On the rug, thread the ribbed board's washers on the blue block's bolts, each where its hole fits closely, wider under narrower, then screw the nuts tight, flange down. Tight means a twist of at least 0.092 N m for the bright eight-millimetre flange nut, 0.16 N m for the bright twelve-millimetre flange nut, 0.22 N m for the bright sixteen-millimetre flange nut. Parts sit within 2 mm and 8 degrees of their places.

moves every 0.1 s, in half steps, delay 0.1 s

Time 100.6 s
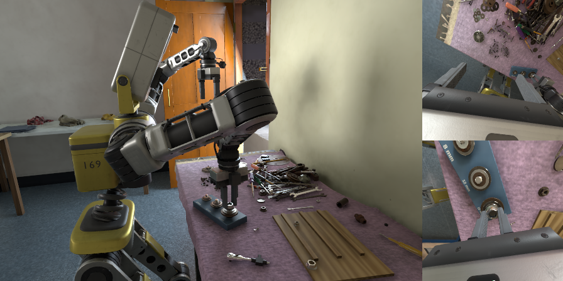C514 R511605438500600500589500545023e519517374 L497528527500600500550500413110e439501559

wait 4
R500502500500500500511
hold
hold
hold
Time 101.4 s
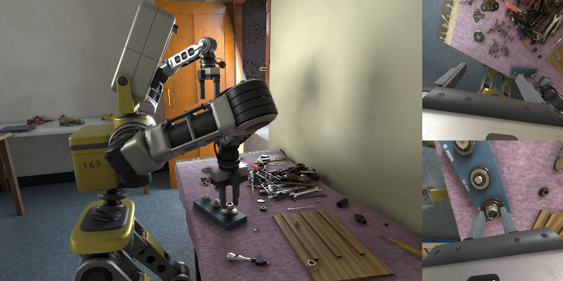C514 R511605438500600500589500545034e519517374 L497528527500600500550500413110e439501559

R500500500500476500500
R500500500500432500500
R500500500500404500500
R500500500500396500500
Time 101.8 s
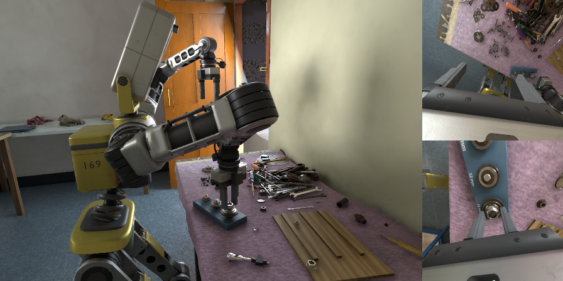C514 R511605438500600500569500572034e519518374 L497528527500600500550500413110e439501559

R500500500500394500500e502508495
R499500498500394500500
R500500500500394500500
R500500500500394500500e503508497
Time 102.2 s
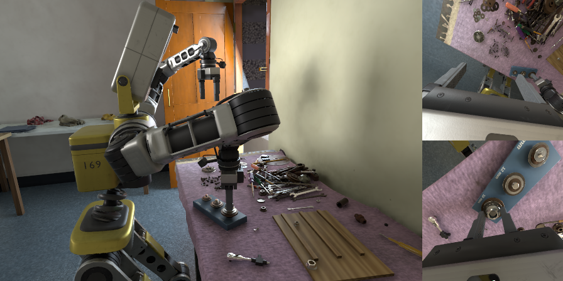C514 R511605438500600500496500600034e520521373 L497528527500600500550500413110e439501559

R500500500500394500500
R500500500500394500500
R500500500502396499500e500508496
R500500500500396500500
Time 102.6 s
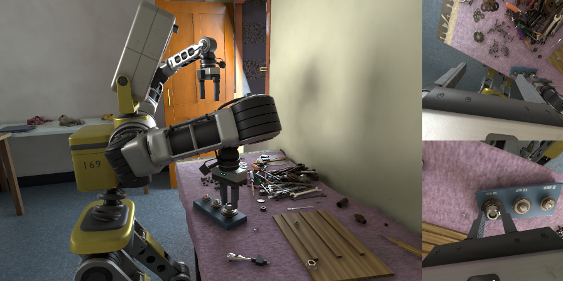C514 R511605438500600500425500566034e520523372 L497528527500600500550500413110e439501559

R500500500500394500500
R500502500500394500500
R500500500500394500500e501504497
R500500500500394500500
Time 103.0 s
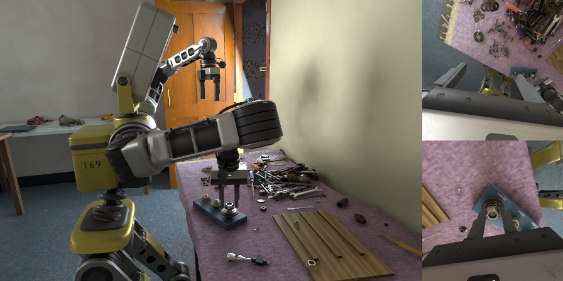C514 R511605438500600500400500502034e521525371 L497528527500600500550500413110e439501559

R500500500500394500500
R500502500500394500500e501506497
R500500500500394500500
R500500500500394500500
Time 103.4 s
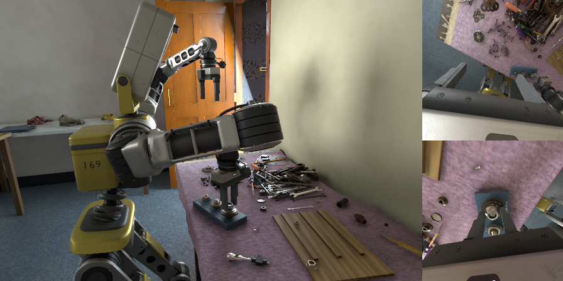C514 R511605438500600500429500429034e521527370 L497528527500600500550500413110e439501559

R500500500500396500500
R500500500498396501500e502504499
R500500500498394501500
R500500500500394500500e500502500
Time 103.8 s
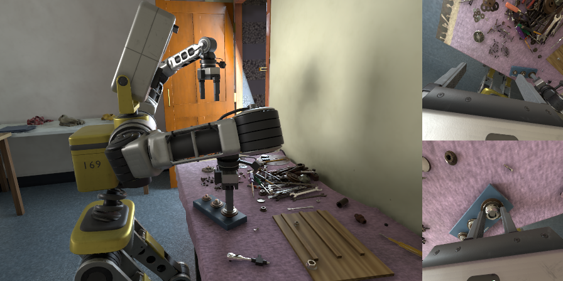C514 R511605438500600500511500401034e521528370 L497528527500600500550500413110e439501559

R500500500500394500500
R500500500500394500500
R500500500500418500500
R500502500500462500500
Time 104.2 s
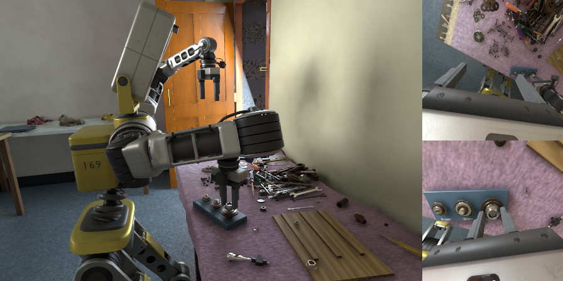C514 R511605438500600500578500438034e522530370 L497528527500600500550500413110e439501559

R500500500500490500500
hold
R500500500500500500466
hold
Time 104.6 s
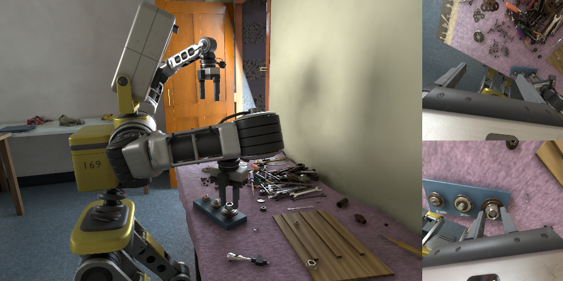C514 R511605438500600500584500446034e522530369 L497528527500600500550500413110e439501559

R500500500
hold
R500500500500526500500e499492503
R500500500500568500500
R500500500500596500500
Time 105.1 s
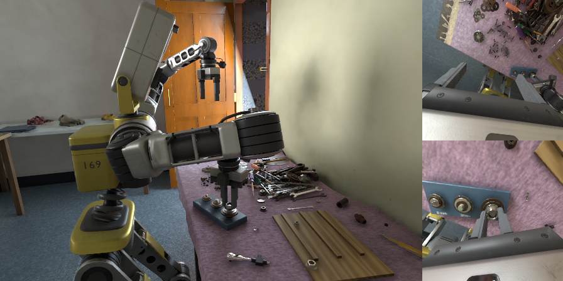C514 R511605438500600500580500440023e522530370 L497528527500600500550500413110e439501559

R500500500500604500500e499494503
R500500500500606500500
R500500500500606500500
R500500500500606500500e499492503
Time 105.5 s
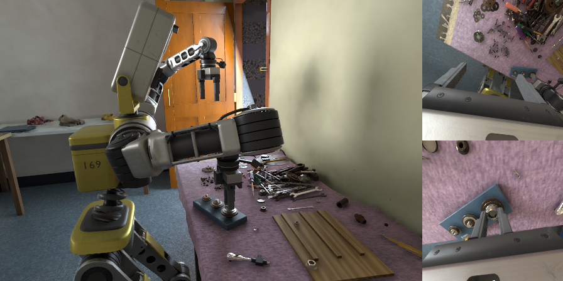C514 R511605438500600500516500401023e521528370 L497528527500600500550500413110e439501559

R500500500500606500500
R500500500500606500500
R502500499500606500500e498490501
R499500498500604500500
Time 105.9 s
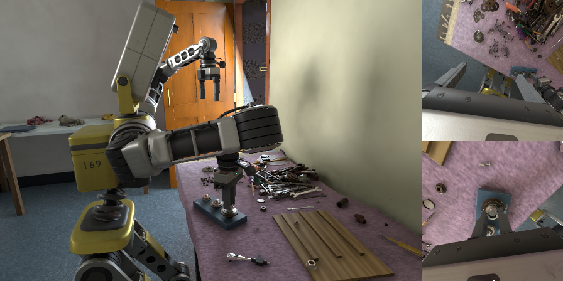C514 R511605438500600500448500415023e521527370 L497528527500600500550500413110e439501559

R499500498500604500500
R499500498500606500500e497490503
R499500498500606500500
R499500498500606500500
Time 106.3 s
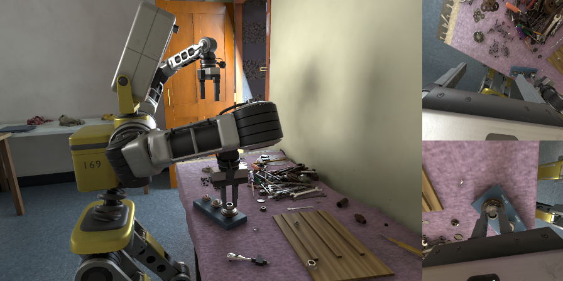C514 R511605438500600500401500488023e521525371 L497528527500600500550500413110e439501559

R499500498500606500500
R499500498500606500500e497488503
R499500498500606500500
R499500498500606500500
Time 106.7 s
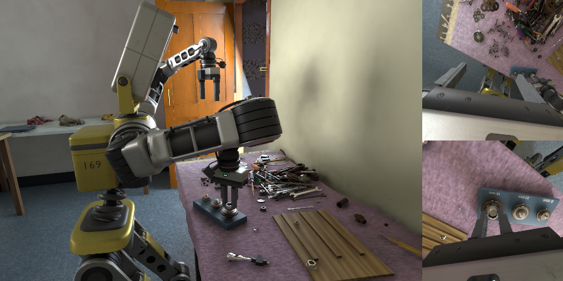C514 R511605438500600500423500563023e520524372 L497528527500600500550500413110e439501559

R499500498500606500500
R499500498500604500500e496486506
R499500498500604500500
R499500498500606500500
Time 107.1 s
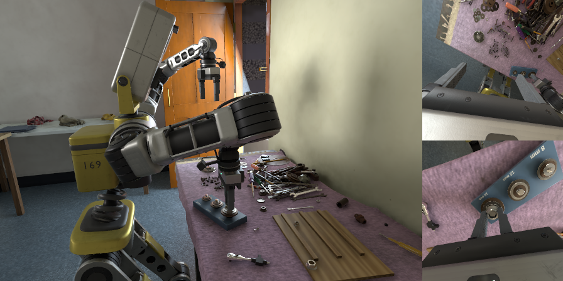C514 R511606438500600500492500600023e520522372 L497528527500600500550500413110e439501559

R499500498500606500500
R500500500500606500500e497484508
R500500500500606500500
R500500500500582500500
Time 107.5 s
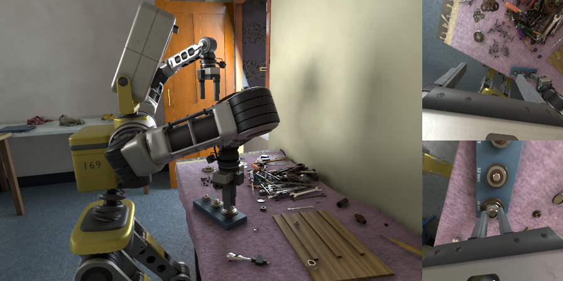C514 R511606438500600500566500575023e519519373 L497528527500600500550500413110e439501559

R500500500500540500500
hold
hold
R500500500500498500511
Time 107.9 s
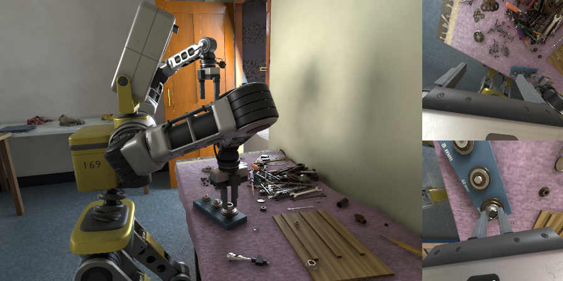C514 R511606438500600500589500545023e519518374 L497528527500600500550500413110e439501559

hold
R500500500500500500500
hold
R500500500500492500500
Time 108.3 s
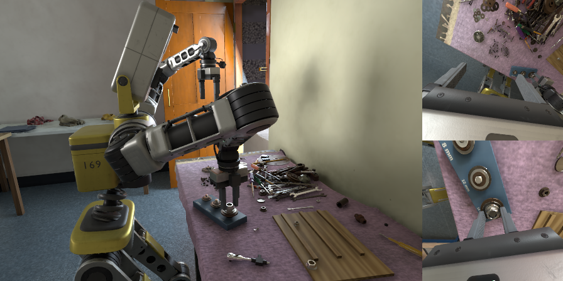C514 R511606438500600500589500546034e519518374 L497528527500600500550500413110e439501559

R500500500500456500500
R500500500500416500500
R500500500500398500500e502508495
R498500501500394500500
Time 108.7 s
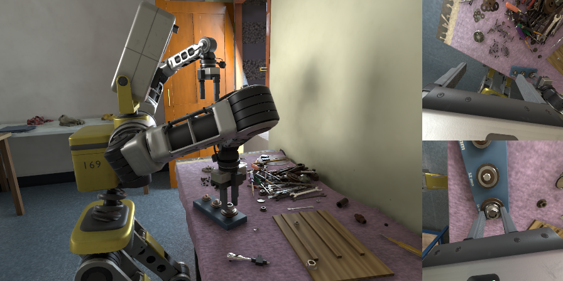C514 R511606438500600500569500572034e520520373 L497528527500600500550500413110e439501559

R500498500500394500500
R500500500500394500500
R500500500500394500500e501506497
R500500500500394500500
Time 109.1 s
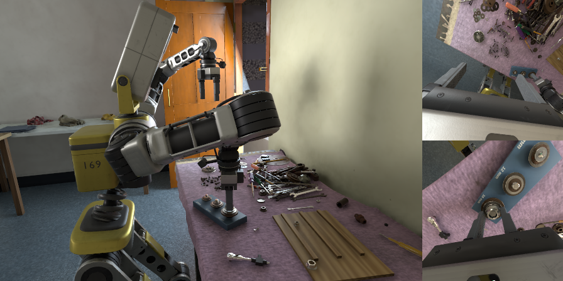C514 R511605438500600500496500600034e520522372 L497528527500600500550500413110e439501559

R500500500500394500500
R500500500500396500500
R500500500500396500500e502504499
R500500500500394500500
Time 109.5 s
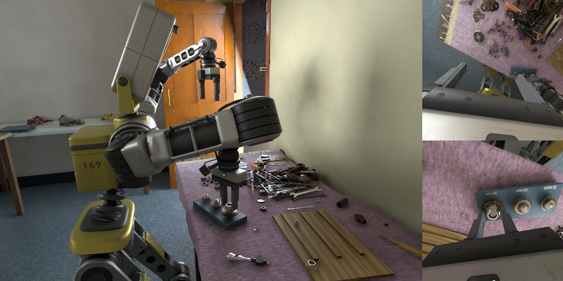C514 R511605438500600500425500567034e521524371 L497528527500600500550500413110e439501559

R500500500500394500500
R500500500500394500500
R500500500500394500500e500504500
R500500500500394500500
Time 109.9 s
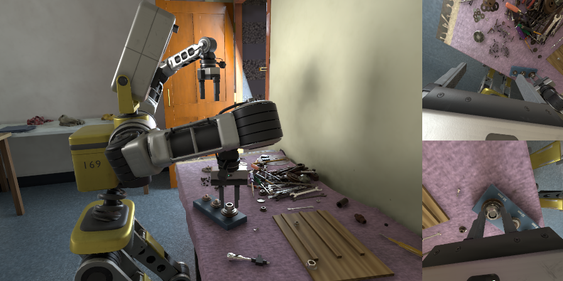C514 R511605438500600500400500492034e521526371 L497528527500600500550500413110e439501559

R500498500500394500500
R500500500500394500500
R500500500500394500500e501504497
R500500500500396500500
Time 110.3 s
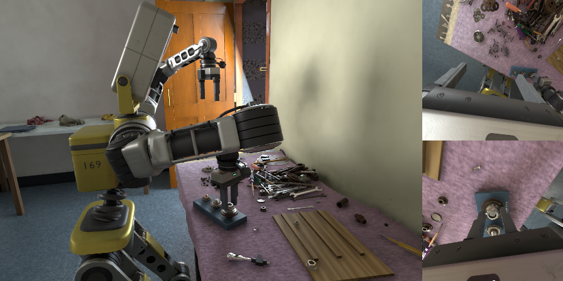C514 R511605438500600500437500422034e521527370 L497528527500600500550500413110e439501559

R500500500500396500500
R500500500500394500500e500504500
R500500500500394500500
R500500500500394500500
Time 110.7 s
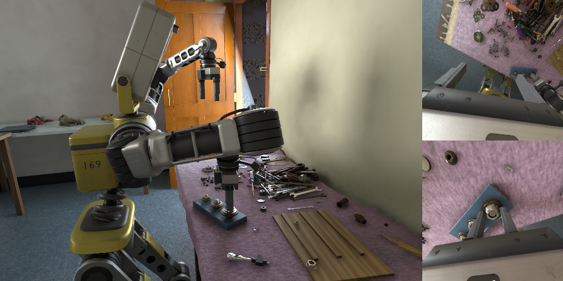C514 R511605438500600500512500401034e521528370 L497528527500600500550500413110e439501559

R500500500500394500500
R500500500500402500500e500500500
R500500500500440500500
R500500500500478500500
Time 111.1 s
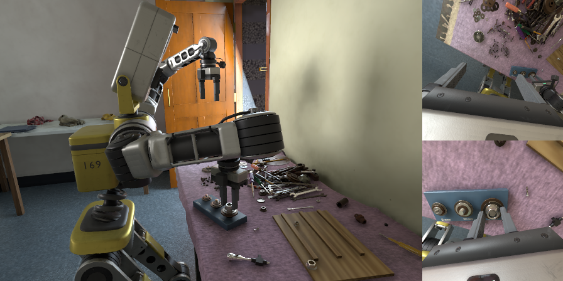C514 R511605438500600500578500438034e521530369 L497528527500600500550500413110e439501559

R500500500
R500500500500500500466
hold
R500500500
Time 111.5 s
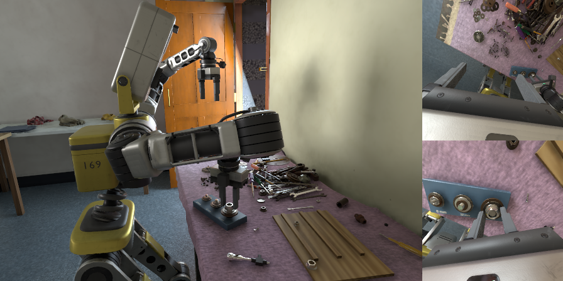C514 R511605438500600500584500446032e521530369 L497528527500600500550500413110e439501559

hold
R500500500500508500500
R500500500500546500500
R500500500498584501500
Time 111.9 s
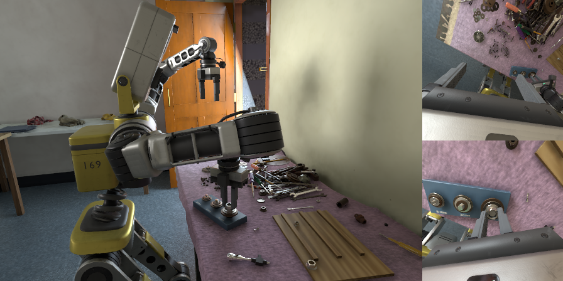C514 R511605438500600500584500445023e521530369 L497528527500600500550500413110e439501559

R500500500498602501500e500492504
R500500500500606500500
R500500500500606500500
R500500500500604500500e499492503
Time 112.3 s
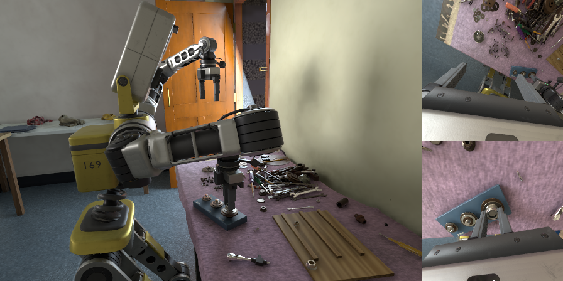C514 R511605438500600500526500403023e521529370 L497528527500600500550500413110e439501559

R500500500500604500500
R500500500500606500500
R500500500500606500500e499492503
R500500500500606500500
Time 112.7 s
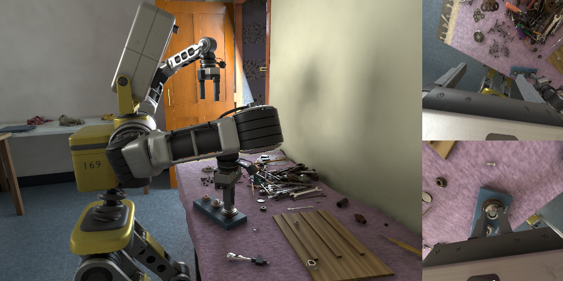C514 R511605438500600500458500409023e521528370 L497528527500600500550500413110e439501559

R499500498500606500500
R499500498500606500500e498492501
R499500498500606500500
R499500498500606500500e497488503
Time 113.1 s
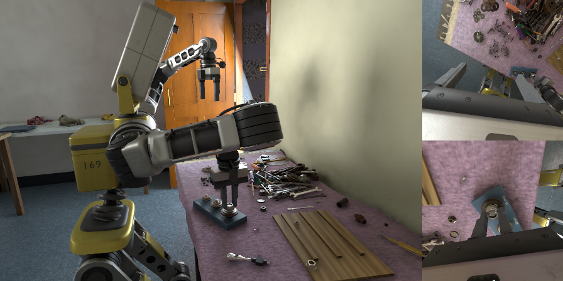C514 R511605438500600500403500477023e521526371 L497528527500600500550500413110e439501559

R499500498500604500500
R499500498500604500500
R499500498500606500500
R499500498500606500500e497488503
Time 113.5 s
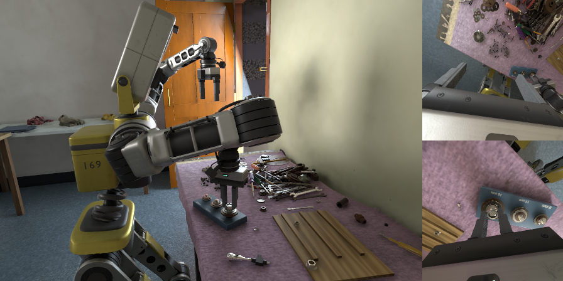C514 R511605438500600500416500554023e521524372 L497528527500600500550500413110e439501559

R499500498500606500500
R499500498500606500500
R499500498500606500500e497488503
R499500498500604500500
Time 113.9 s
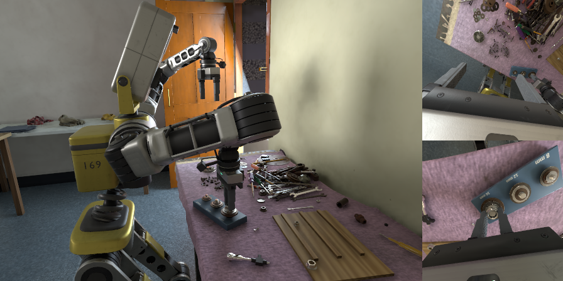C514 R511606438500600500481500598023e520522372 L497528527500600500550500413110e439501559

R499500498500604500500
R500500500500606500500e498490505
R500500500500606500500
R500500500500598500500
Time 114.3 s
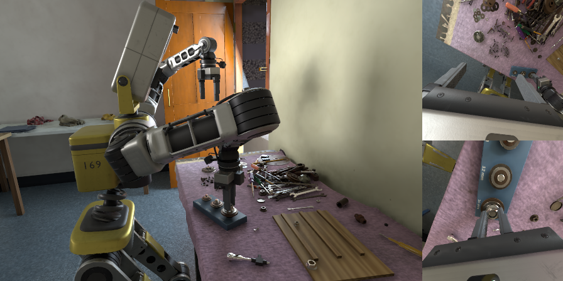C514 R511606438500600500557500582023e520520373 L497528527500600500550500413110e439501559

R500500500500560500500
R500500500500522500500e497492503
hold
hold
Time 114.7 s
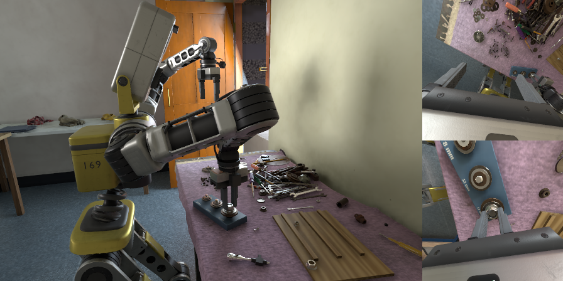C514 R511606438500600500588500547023e519518374 L497528527500600500550500413110e439501559

R500498500500498500511
hold
R500500500500492500500
R500500500500456500500
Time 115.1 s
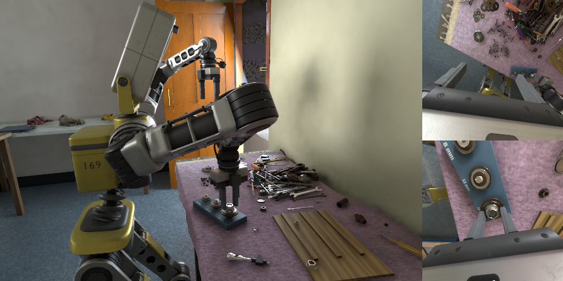C514 R511605438500600500588500547034e519518374 L497528527500600500550500413110e439501559

R500500500500416500500
R500500500500398500500
R500500500500394500500e503508497
R500500500500394500500
